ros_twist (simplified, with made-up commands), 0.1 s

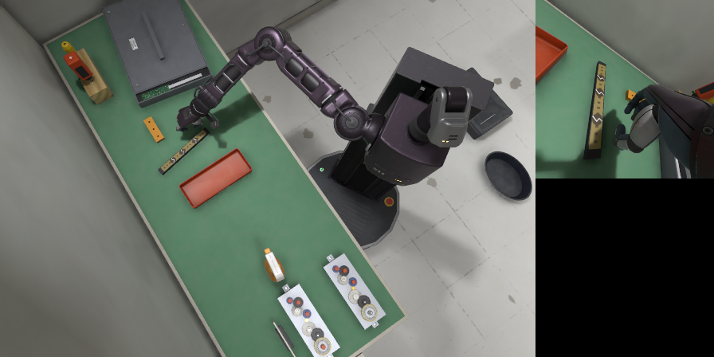R 203 -655 915, 0 0 -100, 67 -75 0, 12, tips 14 22 91, 14 57 92, 5 36 62, -8 34 55, -18 33 50. Base. Camera 545 -176 2234, -22 -12 -97, -45 89 0

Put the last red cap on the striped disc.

twist: {linear: {x: -0.085, y: -0.212, z: -0.017}, angular: {x: -0.01, y: 0.01, z: -0.64}}
gripper: {position: 0.012}
thumb: {thumb_x: 0.000, thumb_y: 0.000, thumb_z: 0.000}
index: {index_x: 0.000, index_y: 0.000, index_z: 0.000}
middle: {middle_x: 0.000, middle_y: 0.000, middle_z: 0.000}
ring: {ring_x: 0.000, ring_y: 0.000, ring_z: 0.000}
little: {little_x: 0.000, little_y: 0.000, little_z: 0.000}
cmd_vel: {linear: {x: 0.000, y: 0.000}, angular: {z: 0.00}}
